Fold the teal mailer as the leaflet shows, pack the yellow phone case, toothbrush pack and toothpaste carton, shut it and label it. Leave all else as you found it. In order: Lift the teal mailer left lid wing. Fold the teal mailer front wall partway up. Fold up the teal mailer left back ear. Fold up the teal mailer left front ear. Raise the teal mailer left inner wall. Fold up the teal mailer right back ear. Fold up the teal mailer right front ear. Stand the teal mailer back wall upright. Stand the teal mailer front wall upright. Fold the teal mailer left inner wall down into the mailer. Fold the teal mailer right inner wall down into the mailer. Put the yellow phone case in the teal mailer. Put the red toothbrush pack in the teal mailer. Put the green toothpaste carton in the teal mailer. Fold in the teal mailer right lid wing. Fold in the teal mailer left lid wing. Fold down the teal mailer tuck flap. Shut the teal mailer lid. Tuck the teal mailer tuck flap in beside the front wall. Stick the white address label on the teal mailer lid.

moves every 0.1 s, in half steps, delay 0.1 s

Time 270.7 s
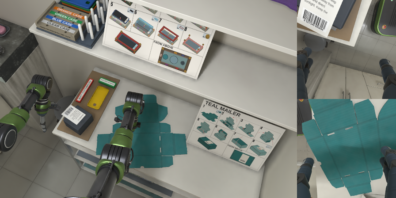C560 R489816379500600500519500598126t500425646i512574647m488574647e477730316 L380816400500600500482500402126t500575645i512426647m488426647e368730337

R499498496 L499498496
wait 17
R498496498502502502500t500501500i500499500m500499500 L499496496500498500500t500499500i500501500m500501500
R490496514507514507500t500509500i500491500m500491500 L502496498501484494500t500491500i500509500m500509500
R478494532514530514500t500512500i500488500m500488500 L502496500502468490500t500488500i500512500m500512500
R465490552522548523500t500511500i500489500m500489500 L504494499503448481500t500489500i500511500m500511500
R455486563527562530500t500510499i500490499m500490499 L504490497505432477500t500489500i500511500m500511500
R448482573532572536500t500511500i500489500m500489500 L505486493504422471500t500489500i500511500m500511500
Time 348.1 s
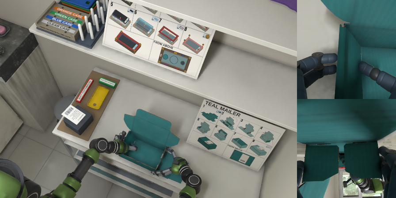C560 R528842350421550535461503408126t500412637i512568646m488569649e519784247 L484845378533576556589495455033t500528628i512477630m488477630e411785281

Rm500497501 L496506503510496499500t500498500i500502500m500502500
L496506501506498501500t500497500i500502500m500502500
Rt500502501 L496504501502498502500t500496500i500503500m500503500
Rm500497501 Lt500496499i500503499
L498498500500498502500t500495498i500504499m500504499
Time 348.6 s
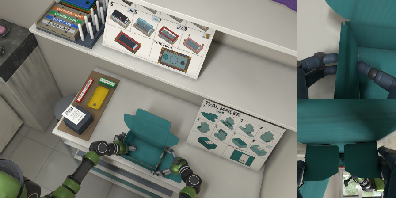C560 R528842350421550535461503408126t500413637i512568646m488568649e519784247 L484846379531574559590497457027t500525628i512480629m488480629e410785280

Rt500502502 L498496500t500495498i500504499m500504499
L498492498t500495498i500504499m500504499
Rm500496501 L498492498500498502500t500495499i500505499m500504499
Lt500495499i500505499m500505499
Lt500495499i500505499m500505499
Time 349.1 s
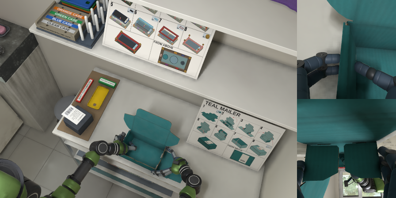C560 R528842350421550536461504408126t500412637i512568646m488568649e519784247 L483845379529574560591498458020t500520627i512484629m488483629e410785279

Lt500494498i500506498m500506498
Rt500503501 L498498498502500500500t500493498i500507498m500507498
Lt500493497m500507497
Lt500492497i500508497m500508497
Rt500503502m500497502 L500498500t500491496m500509496
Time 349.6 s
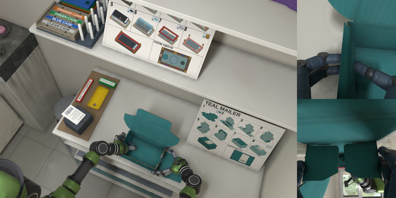C560 R528842350421550536461504408126t500413637i512568646m488568649e519784247 L483845379529574561591498458018t500520627i512485630m488484630e410785279

Li500509496
Lt500490495m500509496
hold
Rm500495501 Lt500490495i500510495m500510495
Rt500504501 Lt500490495
